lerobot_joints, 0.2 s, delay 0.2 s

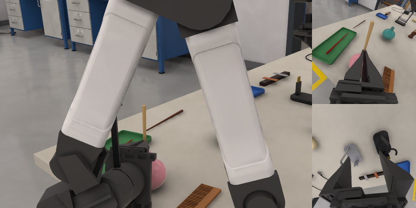R joints 1 27 73 83 91 0, 398 -296 916, -4 -2 -100, -2 100 -2, 75. L joints -55 16 139 54 21 61, 309 354 887, 67 -67 -32, -71 -71 1, 4. Camera -254 651 1206, 81 -47 -36, -52 -85 -5
{"right_j1.pos": 1.4, "right_j2.pos": 27.1, "right_j3.pos": 72.6, "right_j4.pos": 82.7, "right_j5.pos": 91.3, "right_j6.pos": 0.3, "right_grip.pos": 100, "left_j1.pos": -55.0, "left_j2.pos": 15.8, "left_j3.pos": 138.5, "left_j4.pos": 53.5, "left_j5.pos": 20.9, "left_j6.pos": 61.0, "left_grip.pos": 5}

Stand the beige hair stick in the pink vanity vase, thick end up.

{"right_j1.pos": 1.4, "right_j2.pos": 27.1, "right_j3.pos": 72.6, "right_j4.pos": 82.7, "right_j5.pos": 91.3, "right_j6.pos": 0.3, "right_grip.pos": 100, "left_j1.pos": -55.1, "left_j2.pos": 16.6, "left_j3.pos": 138.5, "left_j4.pos": 53.4, "left_j5.pos": 20.7, "left_j6.pos": 60.3, "left_grip.pos": 39}
